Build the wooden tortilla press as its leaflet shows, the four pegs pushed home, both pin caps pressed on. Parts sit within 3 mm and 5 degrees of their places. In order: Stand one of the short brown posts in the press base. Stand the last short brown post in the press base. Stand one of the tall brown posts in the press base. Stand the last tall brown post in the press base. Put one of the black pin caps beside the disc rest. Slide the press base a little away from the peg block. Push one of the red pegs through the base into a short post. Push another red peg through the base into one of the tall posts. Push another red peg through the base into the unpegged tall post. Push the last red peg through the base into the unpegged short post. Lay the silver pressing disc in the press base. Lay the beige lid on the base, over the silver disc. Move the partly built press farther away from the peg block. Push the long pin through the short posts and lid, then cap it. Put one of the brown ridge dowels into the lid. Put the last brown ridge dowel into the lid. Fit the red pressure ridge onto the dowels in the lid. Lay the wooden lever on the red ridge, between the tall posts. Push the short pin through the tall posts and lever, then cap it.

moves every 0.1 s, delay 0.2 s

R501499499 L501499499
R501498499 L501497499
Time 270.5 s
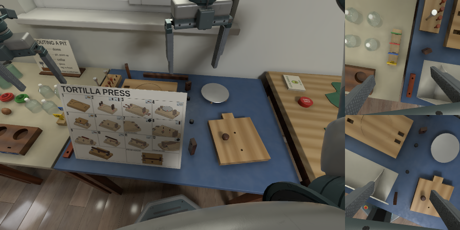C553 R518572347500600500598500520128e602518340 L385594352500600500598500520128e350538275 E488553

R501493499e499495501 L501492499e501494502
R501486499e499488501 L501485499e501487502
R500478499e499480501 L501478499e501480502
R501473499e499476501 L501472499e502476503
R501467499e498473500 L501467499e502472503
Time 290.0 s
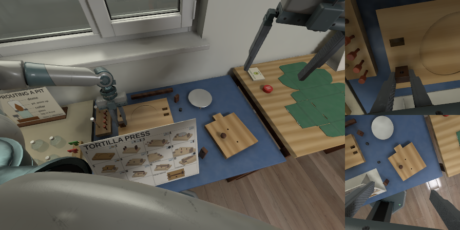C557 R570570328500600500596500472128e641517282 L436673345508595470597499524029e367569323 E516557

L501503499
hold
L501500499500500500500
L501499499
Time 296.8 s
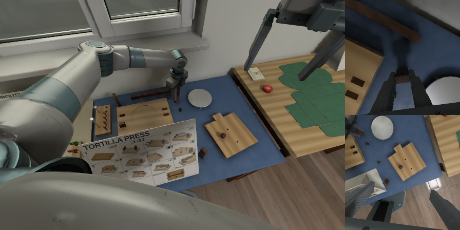C557 R570570327500600500596500472128e640517282 L508677394500600500566500576029e438580355 E516557

L494479494499502499500
L487473489498505499500
L478469482497508499500
L468470474497511499500e461481498
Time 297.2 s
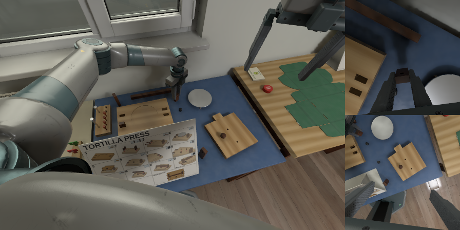C558 R570571327500600500596500472128e640517282 L507672392500600500566500575029e433576355 E516557

L459474469496513499500e452481494
L452481466496514499500
L447488466496514500500
L444493468497514500500
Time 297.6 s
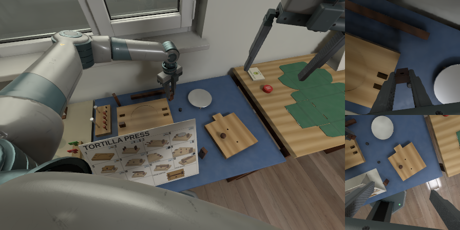C557 R570571327500600500596500472128e640517282 L496662384501600497576501565029e417570353 E516557

L442497471498514500500
L441500474499513500500
L440503477500512500500e450495474
L440504480501512500500e452493472
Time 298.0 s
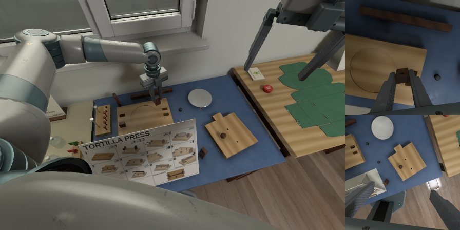C557 R570570327500600500596500472128e640517282 L476659373501600494586502551029e397567346 E516557

L440505483502511500500e452492469
L440506485503511501500
L440508486504510501500
L445510488503509501500
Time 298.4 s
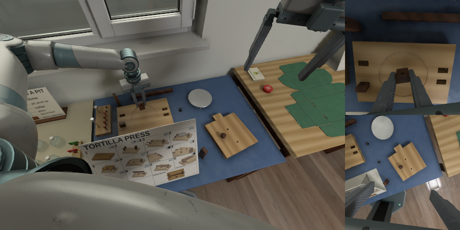C557 R570570327500600500596500472128e641517282 L455661367501600496593501538029e379565335 E516557

L451511489503508501500
L464509492502506501500
L476506494502504500500
L488503497
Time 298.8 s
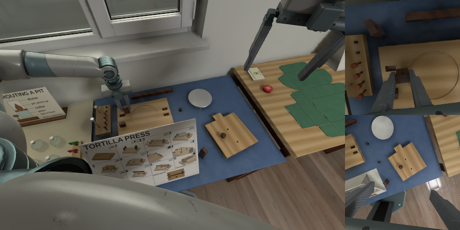C557 R570570328500600500596500472128e641517282 L436665363500600500596500527029e367564323 E516557

L495501498501501500500
hold
hold
hold
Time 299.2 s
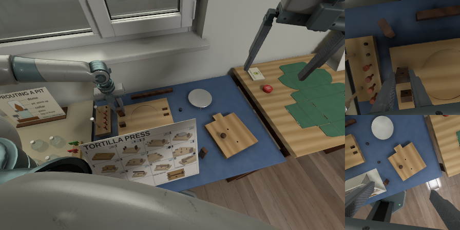C557 R570570328500600500596500472128e641517282 L431667362500600501597500525029e365564321 E516557

hold
hold
L502498499
hold
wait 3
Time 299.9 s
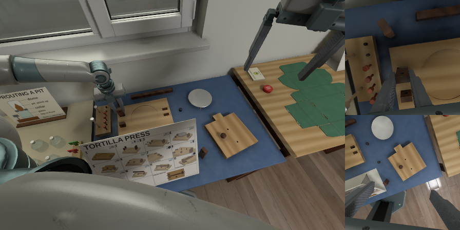C557 R570570328500600500596500472128e641517282 L431667362500600502597500525029e365564321 E516557

L501500499
L501501499
L500502499
L500503499
L500504499
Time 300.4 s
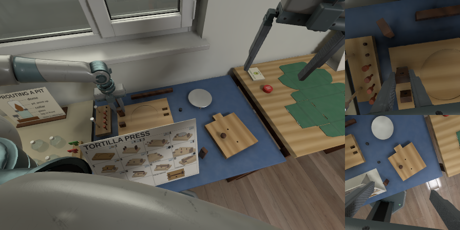C557 R570570328500600500596500472128e641517282 L431667362500600502597500525029e365564321 E516557

L501505499
L501505499
L500506499
L500506499
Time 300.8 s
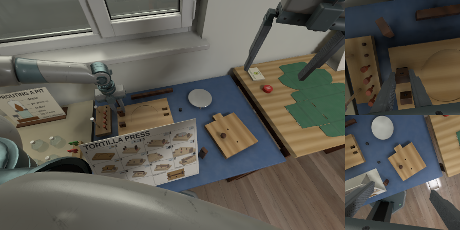C557 R570570328500600500596500472128e641517282 L431669362500600502597500525029e365565322 E516557

L501506499
L501505499
L501505499
L501505499500500500500
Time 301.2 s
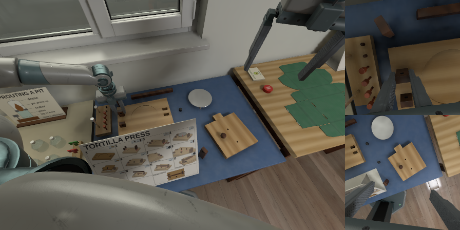C557 R570570328500600500596500472128e641517282 L431672362500600501597500525029e366566322 E516557

L501505499
L501505499e505501505
L501505499
L501503499
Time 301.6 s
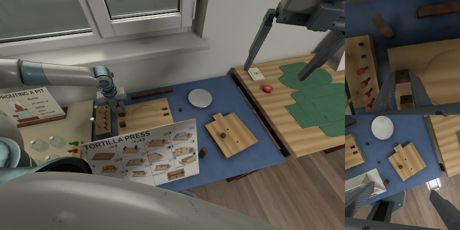C557 R570570328500600500596500472128e641517282 L431674362500600501597500524029e367567323 E516557

L501502499
hold
hold
hold
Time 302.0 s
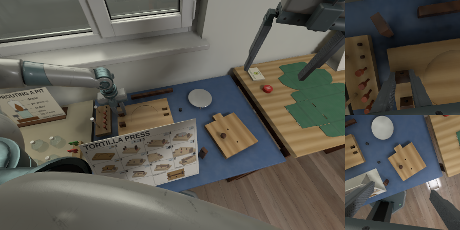C557 R570570328500600500596500472128e641517282 L431675363499600501597500524029e367567323 E516557

L501499499
L501499499500500500510
L501499499500500500509
hold
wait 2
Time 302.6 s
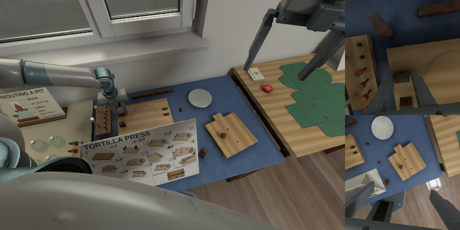C557 R570570328500600500596500472128e641517282 L431675362499600501597500524038e367567323 E516557

hold
L500493499
L500487499
L499477501501500500500
L498471502502499501500
L497471507506497503500
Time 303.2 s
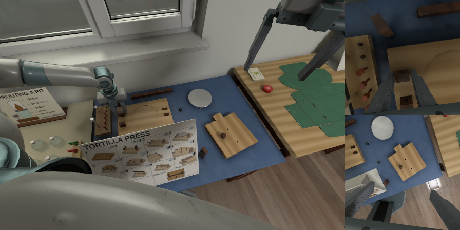C557 R570570328500600500596500472128e641517282 L431673362499600501597500524038e366566322 E516557

L495476512509494505500
L493483517513492507500
L491488521515490508492
L490491523517489508500
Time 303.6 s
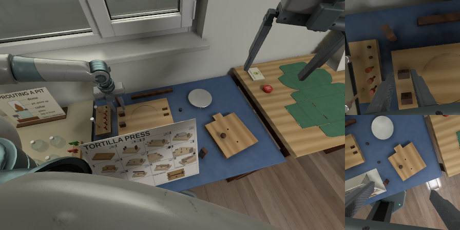C557 R570570328500600500596500472128e641517282 L430663366495599509596502529038e364563321 E516557

L491492523517488508500
L491492523518488508500e509504510
L491491522518489508500e511505511
L492491521518490508500e511506511
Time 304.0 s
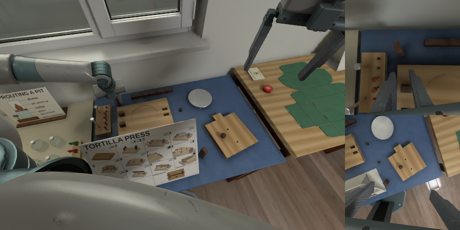C557 R570570328500600500596500472128e641517282 L426661374483595527590504543030e366564323 E516557

L493491518516490507500
L494493514513492505500
L496495510509494504500
L498497505
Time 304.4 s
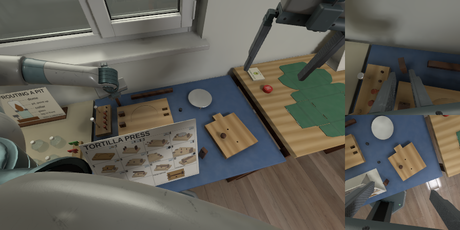C557 R570571328500600500596500472128e641517282 L423658382471586543584501554030e370567326 E516557

L499498501503499501500
hold
hold
hold
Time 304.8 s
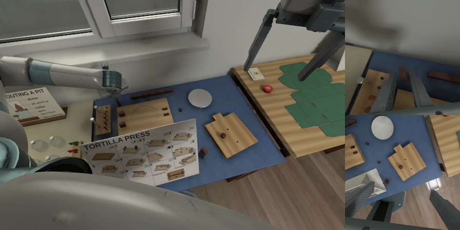C557 R570571328500600500596500472128e641517282 L422657384467582547582500558030e370568327 E516557

L500501501500500501500
L498504503
L496509505
L495513507500499500500
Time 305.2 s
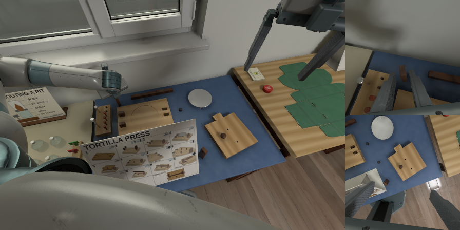C557 R570571328500600500596500472128e641517282 L422658384467582547582500558030e371568327 E516557

L494516509
L494517509
L494514507
L496510505
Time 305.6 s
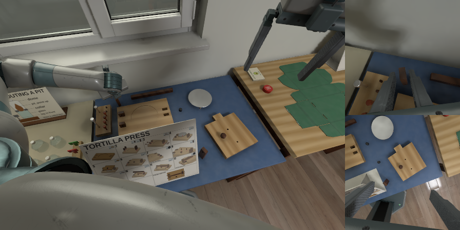C557 R570571328500600500596500472128e641517282 L420663387466582547581500558030e372570327 E516557

L498505503
L499502501
hold
hold
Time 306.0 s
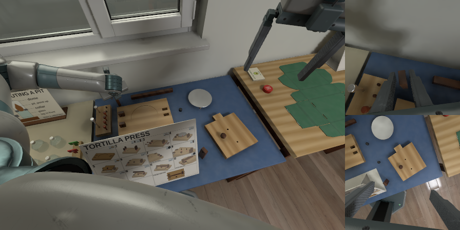C557 R570571328500600500596500472128e641517282 L418667389466582547581500558030e372571327 E516557

L500498499500500500470
hold
hold
hold
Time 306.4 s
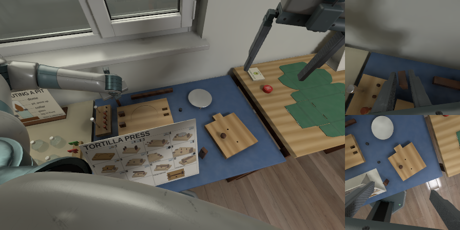C557 R570571328500600500596500472128e641517282 L418667389466582547581500558015e372571327 E516557

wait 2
L501496499
L501492499
L502486499500501500500e500492502
L504482499500503500500
L509480500500508500500
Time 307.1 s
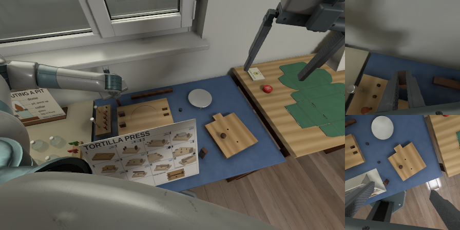C557 R570571328500600500596500472128e641517282 L418665389466582547581500558015e372570327 E516557

L514481500500513500500
L519483502500517499500
L522485501500520499500
L525487501500522499500
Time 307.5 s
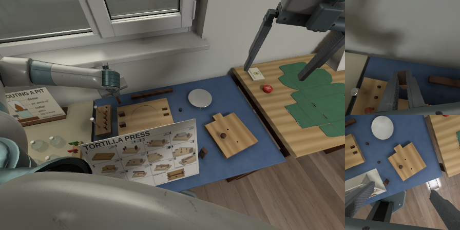C557 R570571328500600500596500472128e641517282 L422659390472582550587500549015e369567326 E516557

L527488501500522499500
L528490500500522499500
L529491499499522499500e497492499
L529492498499522499500e498491500
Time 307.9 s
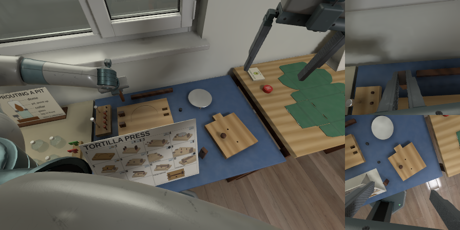C557 R570571328500600500596500472128e641517282 L431655390487582555597499525015e367564324 E516557

L529492498499522499500
L529493496500522499500
L530494496500523499500
L530495496500523499500
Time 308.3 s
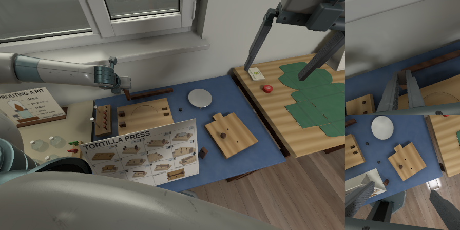C557 R570570328500600500596500472128e641517282 L441652390503583556600499498015e366562323 E516557

L530496496500522499500
L530497495500522499500
L530498494500522499500
L531499494500522499500e507493509
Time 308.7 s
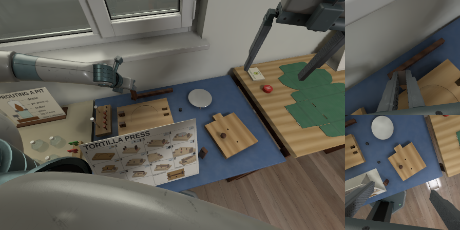C557 R570570328500600500596500472128e641517282 L451651389519583553595498470015e367561324 E516557

L531499493500522499500
L532499493500522499500
L531501491500522499500
L532502490501522499500
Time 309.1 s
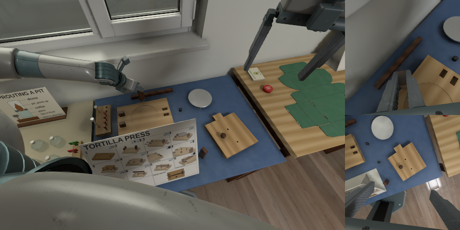C557 R570570328500600500596500472128e641517282 L462651387533583545584497445015e369559327 E516557

L532502489501522499500
L533503488501522499500e520491519
L533504487501522499500
L533505485502523500500
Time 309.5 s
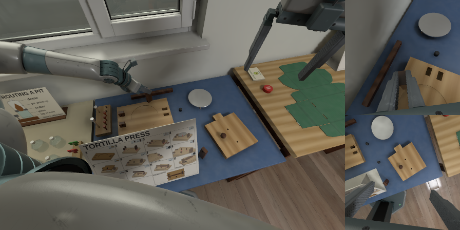C557 R570570328500600500596500472128e641517282 L473652384545582535566497425015e374557332 E516557

L532505484502522501500e525494520
L531505483502521501500e524500518
L529506482502519501500e521505515
L523505484501515500500e516506511
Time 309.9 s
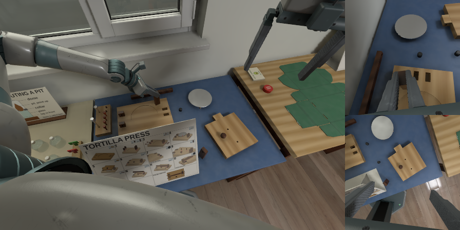C557 R570571328500600500596500472128e641517282 L485654379553582523542498409015e382555338 E516557

L516503488501511500500e512504508
L509501493e508503505
L504500496500503500500e505503503
Le502503501
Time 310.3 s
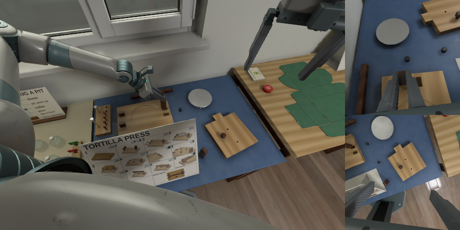C557 R570570327500600500596500472128e640517282 L492656374556582515526500403015e386556341 E516557

hold
hold
hold
L500500498
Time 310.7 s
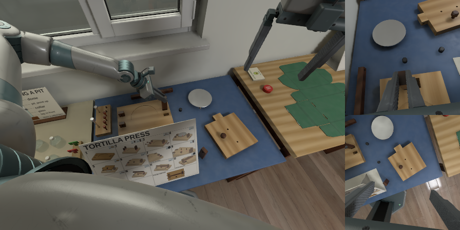C557 R570571327500600500596500472128e641517282 L493657374556582514524500403015e386557341 E516557

hold
L499501498501500500500
L499501498
L499502498
L500502498
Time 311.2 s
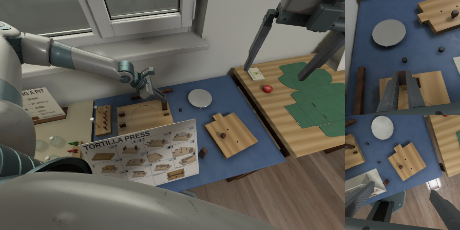C557 R570571327500600500596500472128e641517282 L493657374556582514524500403015e386558341 E516557

L500504499
L500505499
L500505499
L500505498
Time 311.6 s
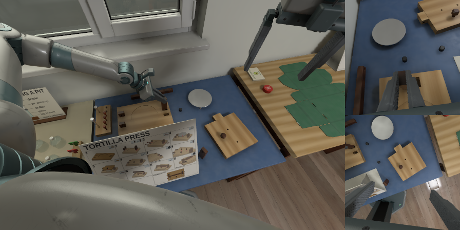C557 R570571327500600500596500472128e641517282 L493658374556581514524500403015e386559341 E516557

L500506498
L500507498
L500506498
L499506498
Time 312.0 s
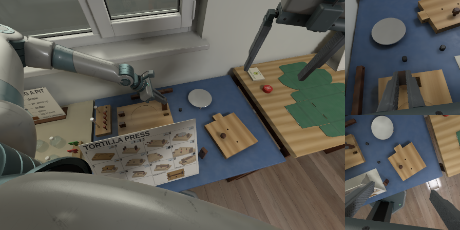C557 R570571327500600500596500472128e640517282 L493661374557581514524500403015e386560341 E516557

L499505499
L499505499
L499505499
L499505498
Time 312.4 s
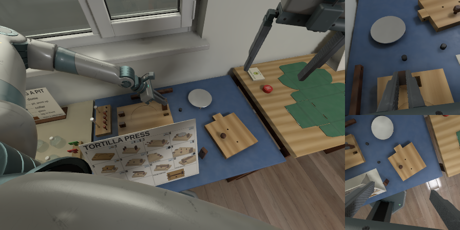C557 R570571327500600500596500472128e640517282 L493663374557581514524500403015e387562341 E516557

L499504498
L499503498
hold
hold
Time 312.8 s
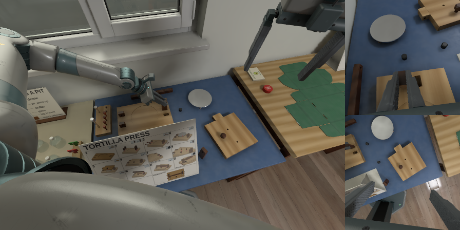C557 R570571327500600500596500472128e640517282 L493665374557581514524500403015e387563341 E516557

L500500498
L500500499500500500510
L500499499500500500509
hold
hold
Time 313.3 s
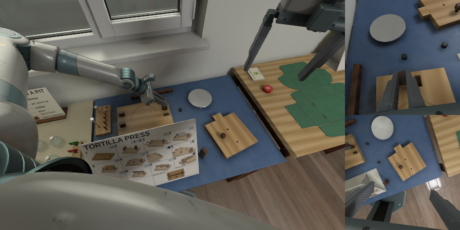C557 R570571328500600500596500472128e640517282 L493665374557581514524500403025e387563341 E516557

L501499498
hold
hold
hold
L499494498e502494502
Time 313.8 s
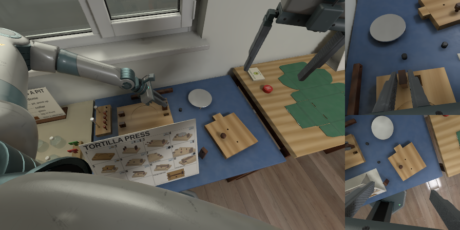C557 R570571327500600500596500472128e641517282 L493665374557581514524500403024e387563341 E516557

L498488497
L497478497500500501500
L500472496499500502500
L510472493497499505500
L524477489495498508500
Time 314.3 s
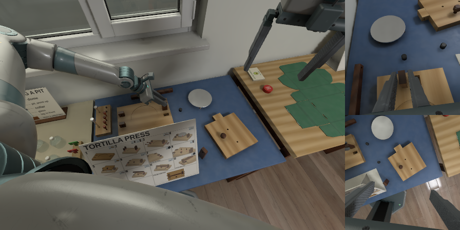C557 R570571327500600500596500472128e641517282 L492660373556581514524500403024e386558340 E516557

L539485483492497512500e549485529
L549493478491495515518e567486535
L552498472490494517500e580486536
L551501466490493518508
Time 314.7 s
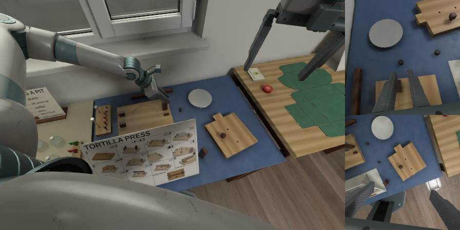C557 R570570328500600500596500472128e641517282 L501653369547588510527496404024e399553349 E516557

L547502461491493518500
L543503456491493518500
L538503451492492518500
L534504448492492518500e584497505
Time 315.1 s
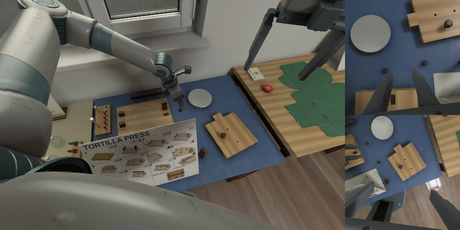C557 R570570327500600500596500472128e640516282 L518653357527596502537492407044e428549358 E516557

L530503444493492518500
L526503442493492518500
L522502439493492518500
L519501439493493517500
